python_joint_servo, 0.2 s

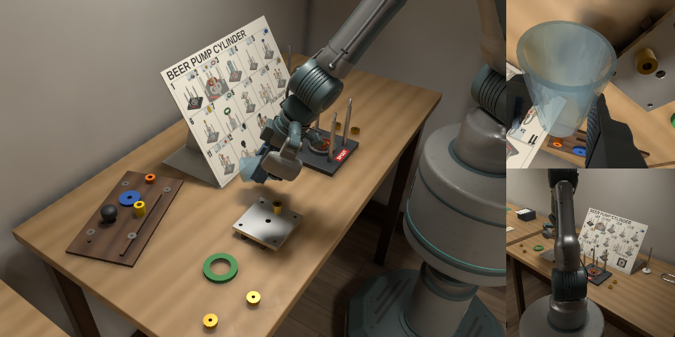R joints -57 24 118 -37 18 57, 371 444 84, 36 22 -91, -55 84 -2, 57. Torso joints 125. Base. Camera -114 1008 695, 52 -58 -62, -75 -66 0
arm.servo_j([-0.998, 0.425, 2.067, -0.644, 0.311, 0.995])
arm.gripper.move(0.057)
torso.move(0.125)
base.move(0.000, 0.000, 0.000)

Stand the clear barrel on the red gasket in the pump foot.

arm.servo_j([-0.986, 0.424, 2.025, -0.346, 0.419, 0.696])
arm.gripper.move(0.047)
